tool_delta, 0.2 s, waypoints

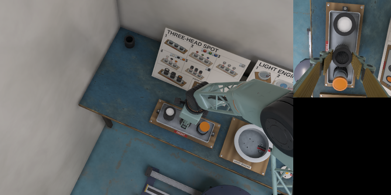R 206 1314 341, 0 100 0, 46 0 89, 57. Base. Camera 1412, 1 95 32, 100 -1 0

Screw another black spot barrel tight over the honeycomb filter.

R500500501500500536511 B500500500
